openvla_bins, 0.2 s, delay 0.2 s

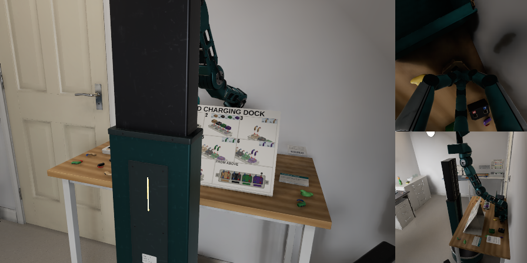R 127 57 1319, 4 89 46, 96 -15 21, 0, tips 0 -8 151, 7 4 152, -6 3 152. Base. Camera 446, 3 -96 -27

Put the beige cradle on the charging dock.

136 131 119 120 130 123 6 128 128 128 128 128 128 128 128 128 128 128 128
